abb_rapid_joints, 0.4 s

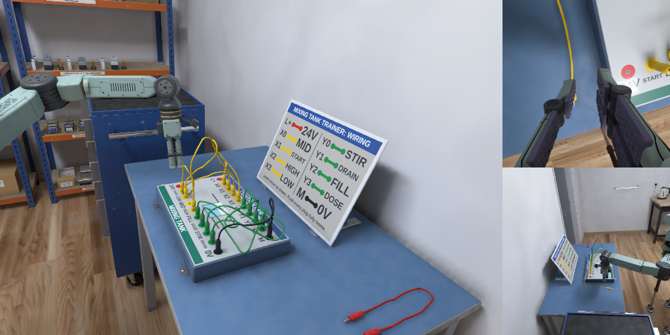R joints -44 105 87 88 68 88 -9, 778 -45 104, -1 -15 -99, -57 -81 13, 25. Torso joints 582. Base. Camera 235 -882 560, 67 61 -43, 70 -72 6
MoveAbsJ [-44.2,105.4,87.3,87.5,68.2,87.8,-9.3], vmax, fine, tool0;
g_MoveTo 24.8;
Set_torso [581.9];
Set_base [0.0,0.0,0.0];

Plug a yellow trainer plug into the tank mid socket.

MoveAbsJ [-39.2,106.5,95.1,83.9,69.4,95.4,-12.4], vmax, fine, tool0;
Set_base [0.1,0.0,0.0];
